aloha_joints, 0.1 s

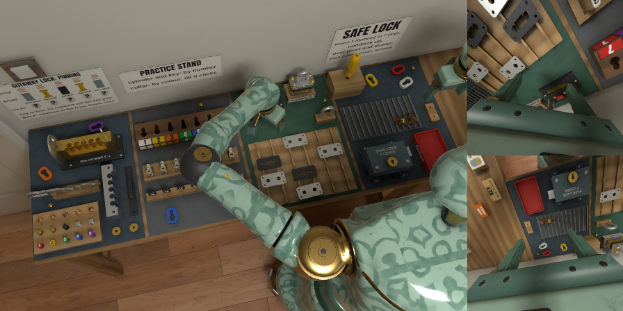R joints 111 55 -91 118 141 -118 103, 421 -241 248, 0 -1 -100, 0 100 -1, 84. L joints 101 45 -110 96 115 -75 19, 518 217 88, 6 -16 -99, 78 62 -5, 88. Torso joints 323. Base. Camera -15 434 1258, 35 -7 -93, -21 -98 0
[1.759, 0.786, -1.914, 1.676, 2.003, -1.303, 0.332, 0.80, 1.939, 0.959, -1.585, 2.052, 2.462, -2.063, 1.797, 0.77, 0.323, 0.000, 0.000, 0.000]

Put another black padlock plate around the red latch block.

[1.790, 0.810, -1.963, 1.770, 1.952, -1.297, 0.575, 0.80, 1.939, 0.959, -1.585, 2.052, 2.462, -2.063, 1.797, 0.77, 0.323, 0.000, 0.000, 0.000]
